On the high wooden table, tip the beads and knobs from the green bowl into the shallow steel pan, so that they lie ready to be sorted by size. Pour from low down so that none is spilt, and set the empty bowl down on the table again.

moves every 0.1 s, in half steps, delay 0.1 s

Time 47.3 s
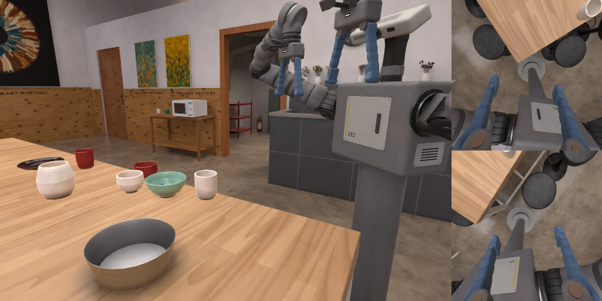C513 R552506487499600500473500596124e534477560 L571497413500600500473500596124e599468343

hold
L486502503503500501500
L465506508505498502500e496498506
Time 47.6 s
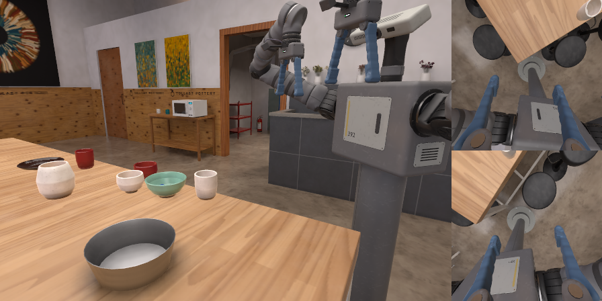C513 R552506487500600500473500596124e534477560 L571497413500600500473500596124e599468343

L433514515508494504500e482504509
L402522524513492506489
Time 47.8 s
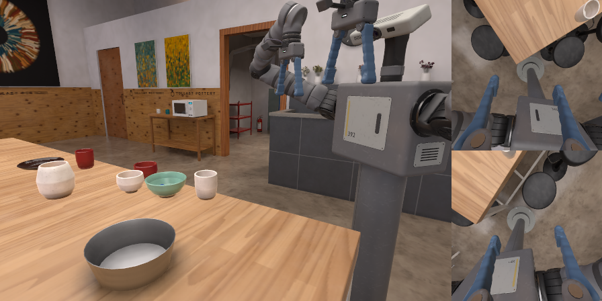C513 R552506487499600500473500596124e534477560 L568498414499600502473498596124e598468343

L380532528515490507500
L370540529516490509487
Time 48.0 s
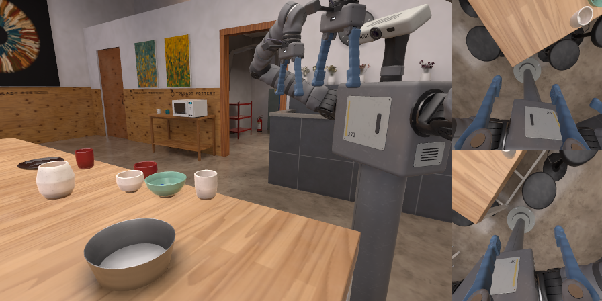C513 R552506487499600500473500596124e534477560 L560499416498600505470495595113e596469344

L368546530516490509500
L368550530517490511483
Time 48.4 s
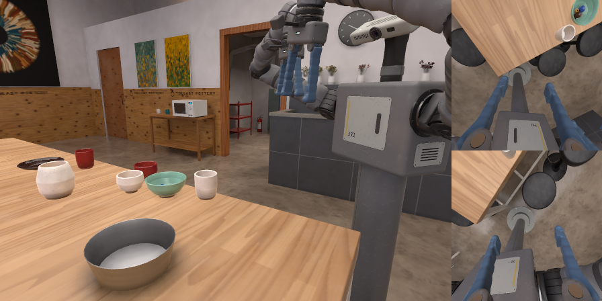C513 R552506487499600500473500596124e534477560 L536508421493599515465484592083e584477348

L370560527519488510500
L371562527517488511484
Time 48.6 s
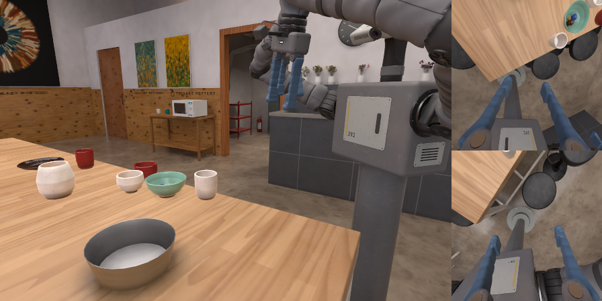C513 R552506487499600500473500596124e534477560 L528511423491598519464480591067e581480349

L373566526517488513500
L376568527517490513488e449574524
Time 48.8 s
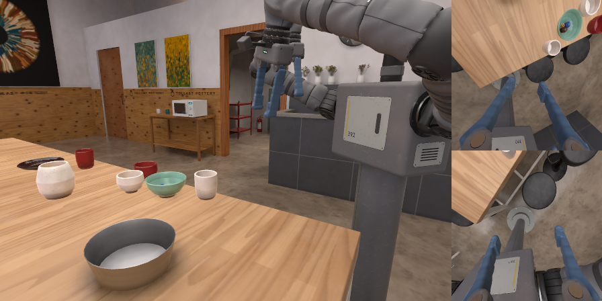C513 R552506487499600500473500596124e534477560 L518516425488597523461475589052e577484351

L378572527519490512500
L378574527519490510495
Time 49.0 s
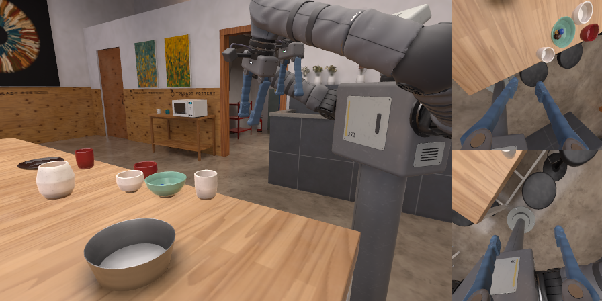C513 R552506487499600500473500596124e534477560 L508522427485595527459469586041e573489353

L380576526519488510500
L380578526517488511500
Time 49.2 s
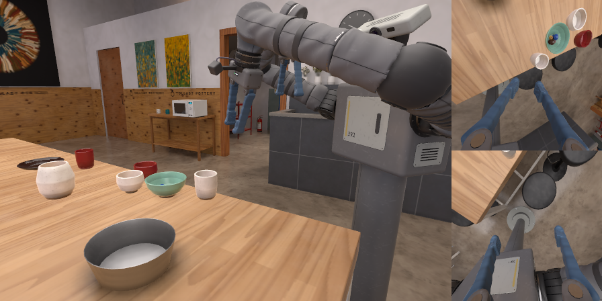C513 R552506487499600500473500596124e534477560 L496529430481593532457463582036e567498358

L384580526517488511500
L384582526517488511500
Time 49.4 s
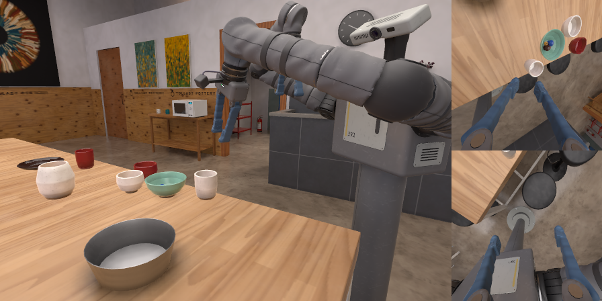C513 R552506487499600500473500596124e534477560 L486536432478591536456458579036e563503361

L387584528519488510500
L389588529519490512500
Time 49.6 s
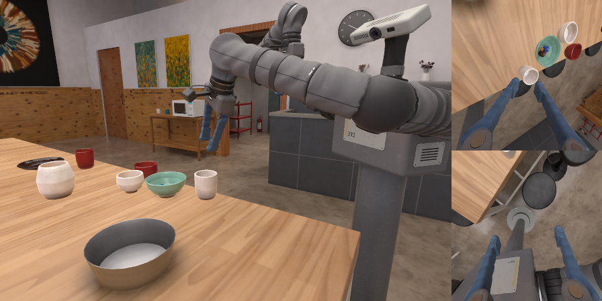C513 R552506487499600500473500596124e534477560 L477542435475588540454453576036e560509365

L394592531517490513500
L399596532517488511500
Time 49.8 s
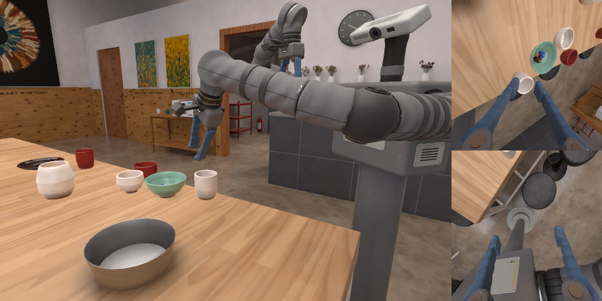C513 R552506487499600500473500596124e534477560 L471548437473586543454449573036e559512367

L414590533514490510500
L434580530511492507500
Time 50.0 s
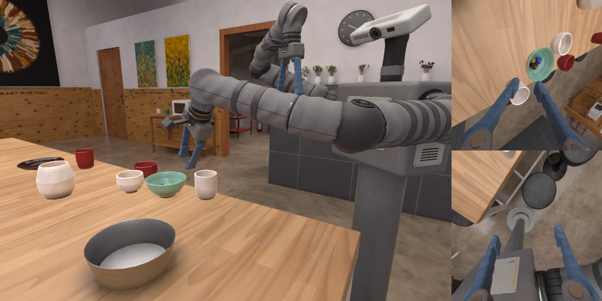C513 R552506487499600500473500596124e534477560 L463555439470584546453445569036e557517372

L459558521
hold
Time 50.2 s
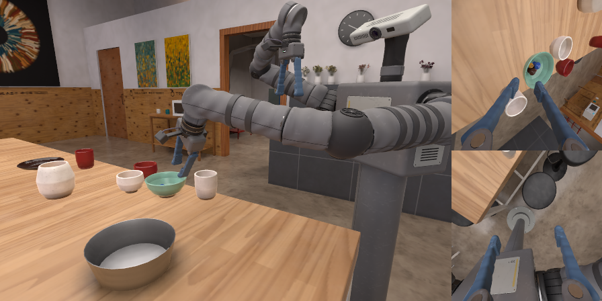C513 R552506487499600500473500596124e534477560 L457563442467582548453442566036e554523379

hold
hold
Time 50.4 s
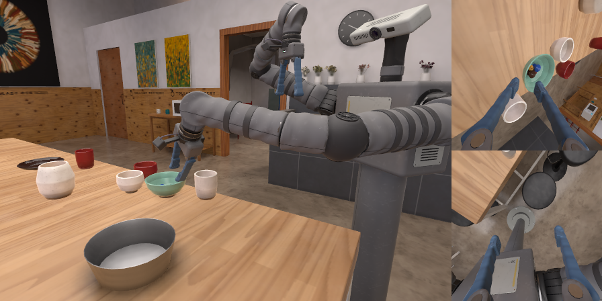C513 R552506487499600500473500596124e534477560 L456564443467581548453442566036e554524380

hold
hold
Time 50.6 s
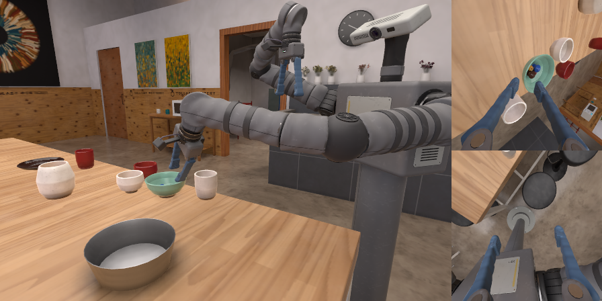C513 R552506487499600500473500596124e534477560 L456564443466581548453441566036e554524380

L489528510
L478554523
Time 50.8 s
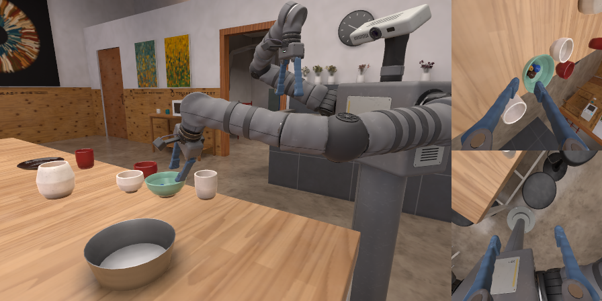C513 R552506487499600500473500596124e534477560 L455565443466581548453441566036e554524380

L470580536
L469586539
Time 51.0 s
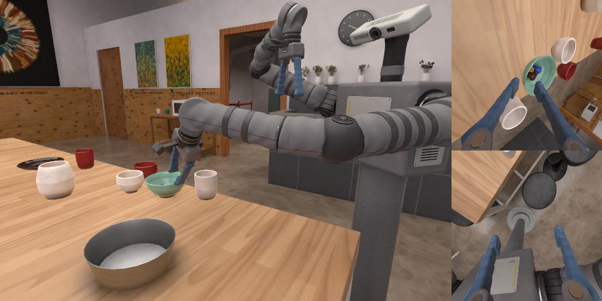C513 R552506487500600500473500596124e534477560 L453571446467581548453441566036e553527385

L474576535
L480560526
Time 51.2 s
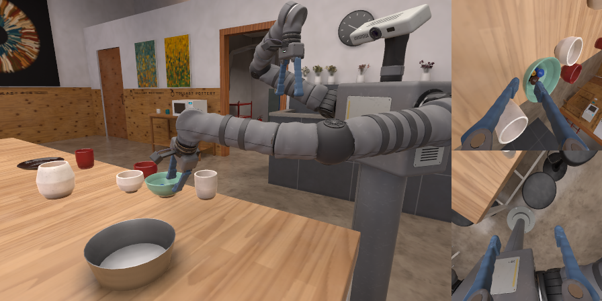C513 R552506487499600500473500596124e534477560 L451576448467581548453441566036e552528388

L486536515
hold
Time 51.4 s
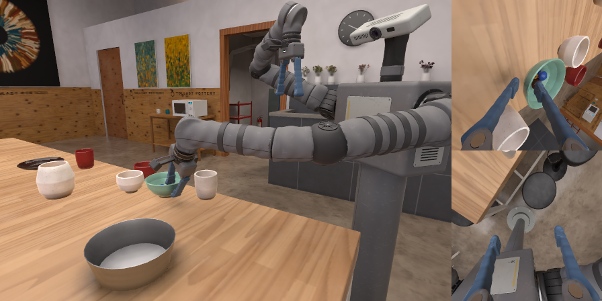C513 R552506487499600500473500596124e534477560 L450581450467581548453441566036e551530393

hold
L500502500499500503464
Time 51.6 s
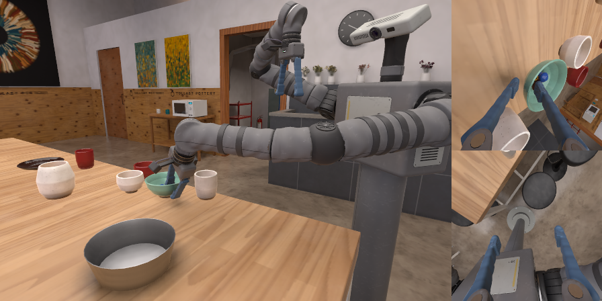C513 R552506487499600500473500596124e534477560 L449582451466581548453441566036e551531395

hold
L500502500500500500500
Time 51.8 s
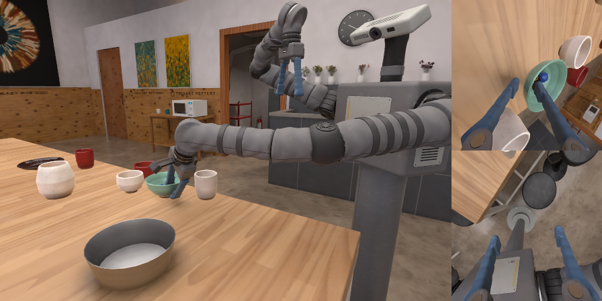C513 R552506487499600500473500596124e534477560 L449582451466581548453441566036e551531395

hold
L500500500
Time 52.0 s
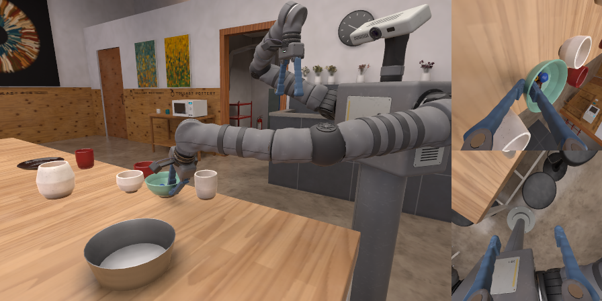C513 R552506487499600500473500596124e534477560 L449583451466581548453441566004e551531394

hold
hold
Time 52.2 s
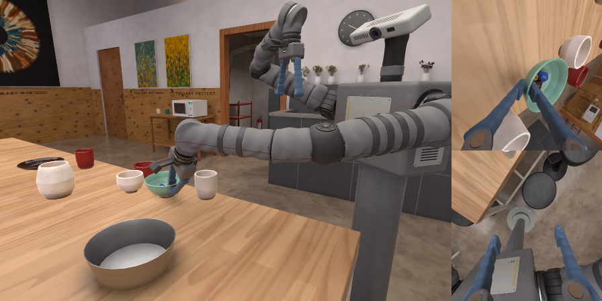C513 R552506487500600500473500596124e534477560 L449582451466581548453441566004e551531395

hold
L501486497
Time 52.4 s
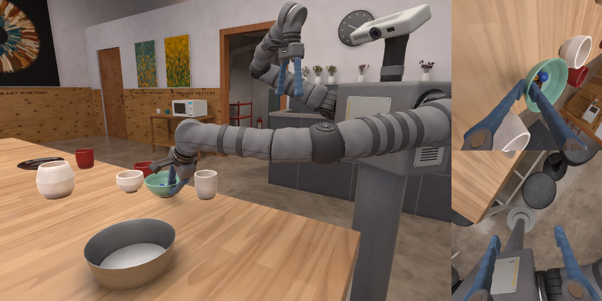C513 R552506487500600500473500596124e534477560 L449582451466581548453441566004e551531395

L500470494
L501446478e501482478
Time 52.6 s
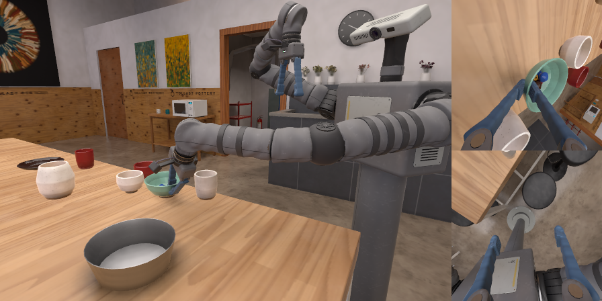C513 R552506487500600500473500596124e534477560 L449582450466581548453442566004e551531395

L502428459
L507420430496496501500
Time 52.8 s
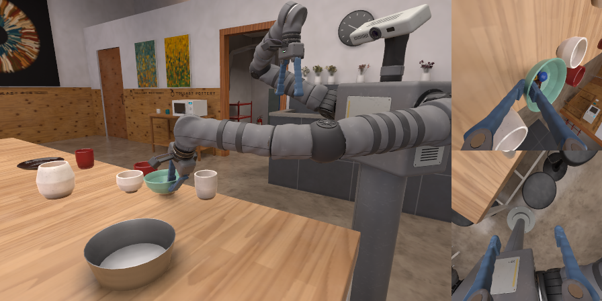C513 R552506487500600500473500596124e534477560 L449578449466581547453442566005e551529394

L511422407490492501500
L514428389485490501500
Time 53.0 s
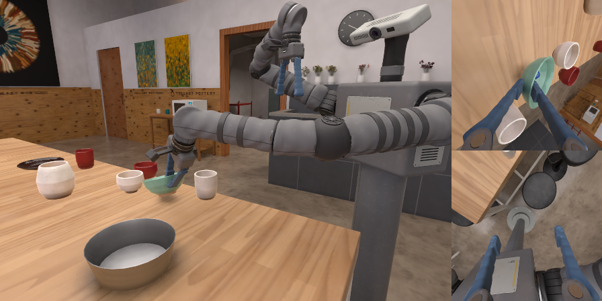C513 R552506487500600500473500596124e534477560 L450571443466582546452443566011e552527390

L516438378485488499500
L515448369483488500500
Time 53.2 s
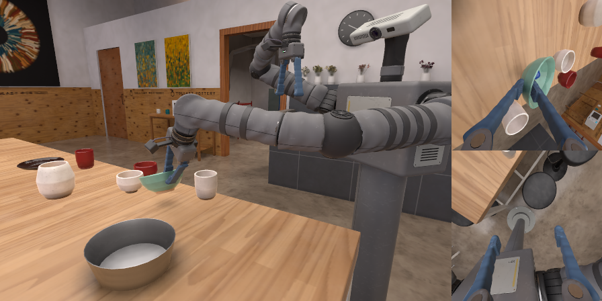C513 R552506487500600500473500596124e534477560 L451566434464584541450445567011e553523383

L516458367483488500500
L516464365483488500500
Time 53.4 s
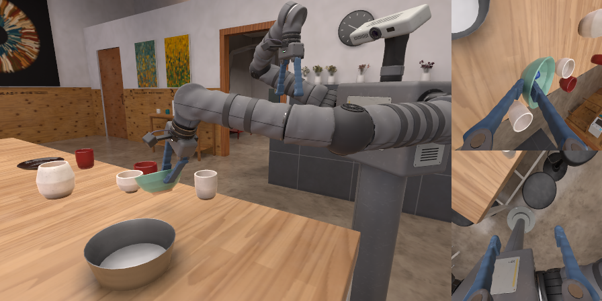C513 R552506487500600500473500596124e534477560 L452562423463586536448449568011e555520377

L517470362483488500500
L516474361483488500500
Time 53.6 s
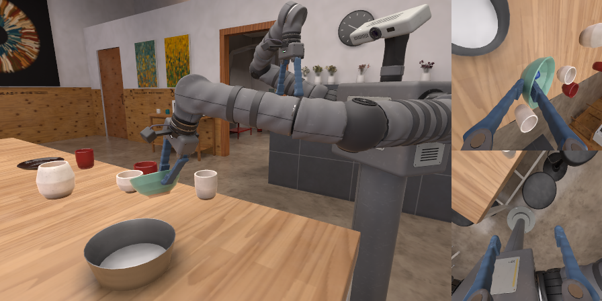C513 R552506487500600500473500596124e534477560 L453559410461588529445453569010e558515369

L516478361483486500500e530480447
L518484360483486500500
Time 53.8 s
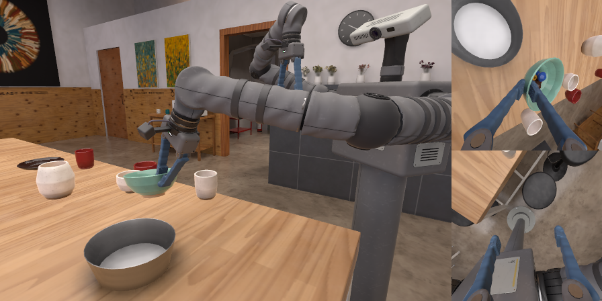C513 R552506487500600500473500596124e534477560 L454557401461589525443456569004e559514367

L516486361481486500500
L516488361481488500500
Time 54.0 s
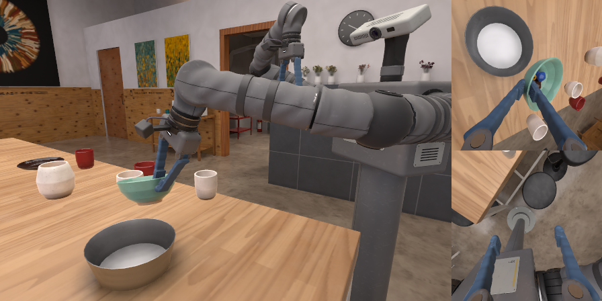C513 R552506487500600500473500596124e534477560 L456556387460590517440460569004e563512360

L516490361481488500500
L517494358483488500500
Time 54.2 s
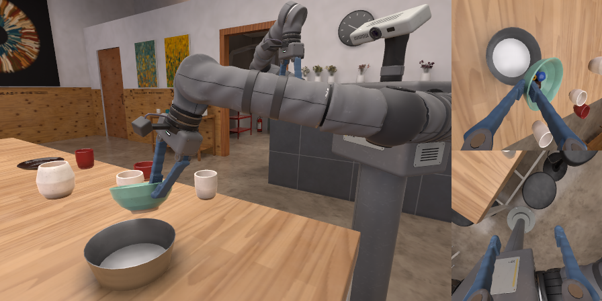C513 R552506487500600500473500596124e534477560 L457555378460591512438463569004e564511359

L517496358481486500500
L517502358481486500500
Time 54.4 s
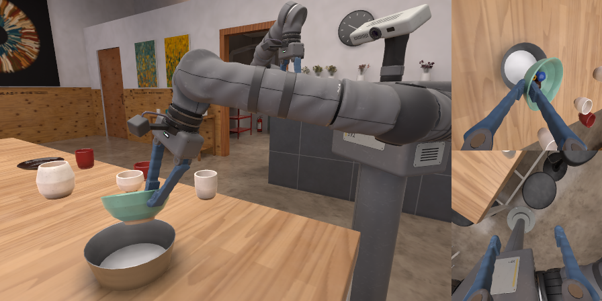C513 R552506487500600500473500596124e534477560 L458555364460591505435468569004e567509355

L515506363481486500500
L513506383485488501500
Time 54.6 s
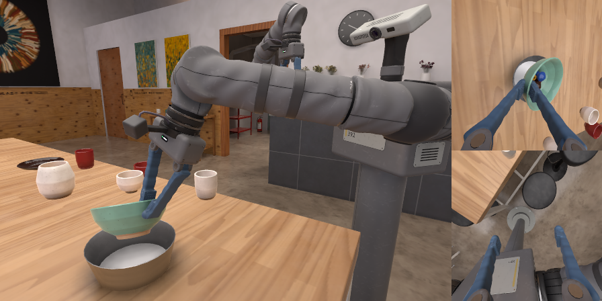C513 R552506487500600500473500596124e534477560 L459556353460591498432471568004e568509353

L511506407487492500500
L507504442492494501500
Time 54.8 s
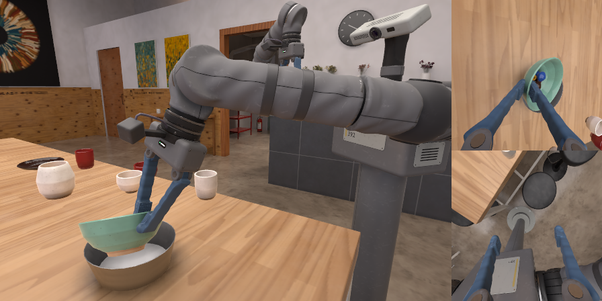C513 R552506487500600500473500596124e534477560 L460556346460591495431473567004e569509352

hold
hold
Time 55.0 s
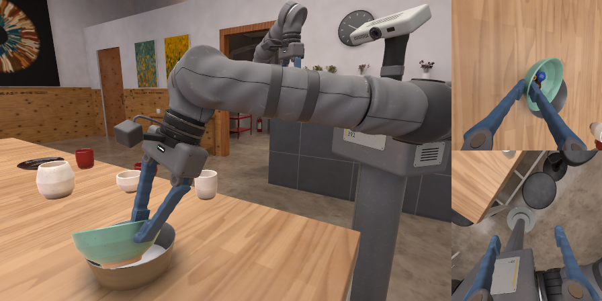C513 R552506487500600500473500596124e534477560 L461557341460591491429475566004e570509351

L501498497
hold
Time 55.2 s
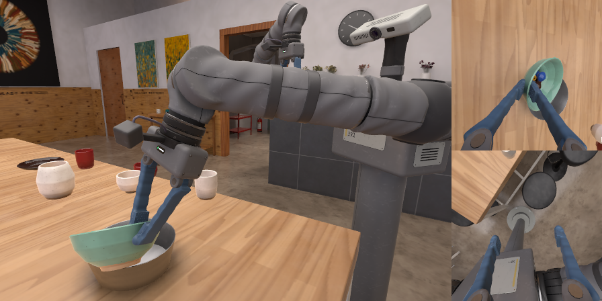C513 R552506487500600500473500596124e534477560 L461557341460591491429475566004e570509351

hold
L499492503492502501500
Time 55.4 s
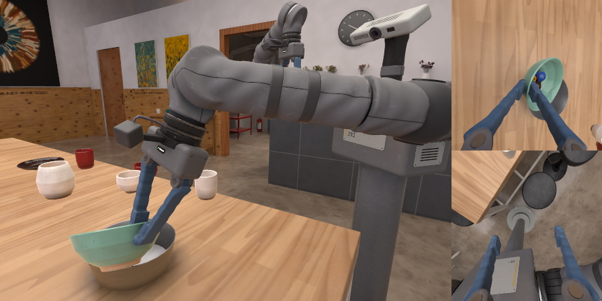C513 R552506487500600500473500596124e534477560 L461557340460591491429475566004e570509351

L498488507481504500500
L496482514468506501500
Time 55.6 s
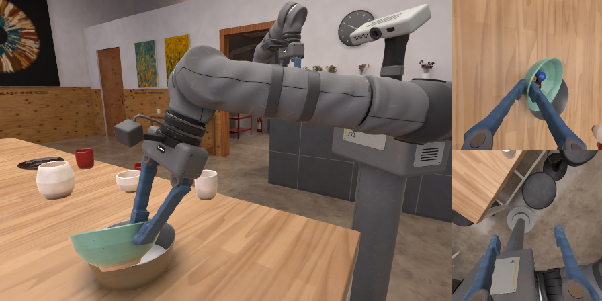C513 R552506487500600500473500596124e534477560 L461556340460591489429477567004e570508351

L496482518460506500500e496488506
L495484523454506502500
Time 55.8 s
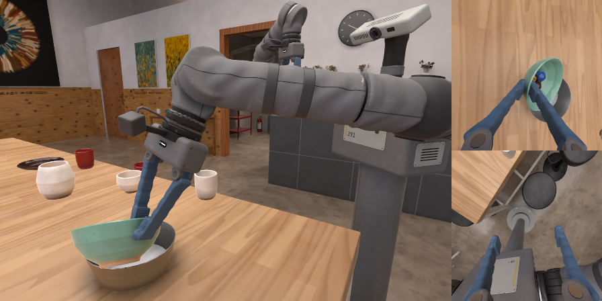C513 R552506487500600500473500596124e534477560 L460555342460589478431486571004e570507351

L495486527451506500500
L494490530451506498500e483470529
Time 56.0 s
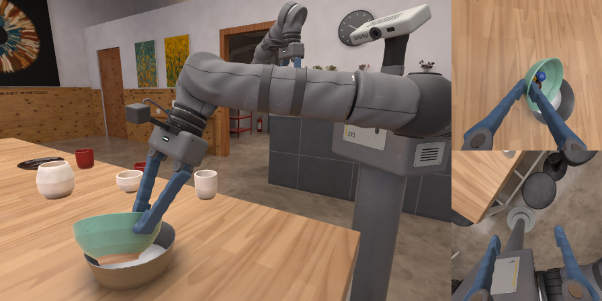C513 R552506487500600500473500596124e534477560 L460554343459586470432493573004e569506352

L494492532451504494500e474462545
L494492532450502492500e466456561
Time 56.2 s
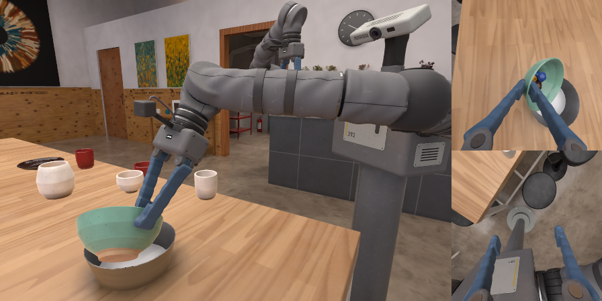C513 R552506487500600500473500596124e534477560 L460553346459581459433504574004e568505354

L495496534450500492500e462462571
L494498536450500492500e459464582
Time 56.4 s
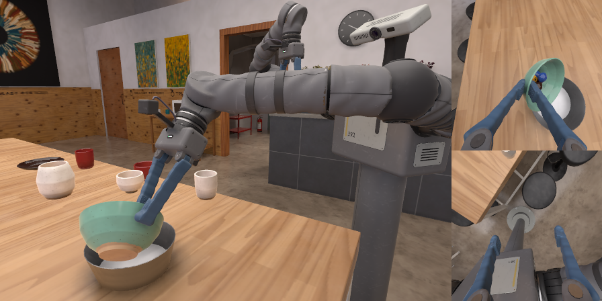C513 R552506487500600500473500596124e534477560 L459553348461576448433516573004e566501358

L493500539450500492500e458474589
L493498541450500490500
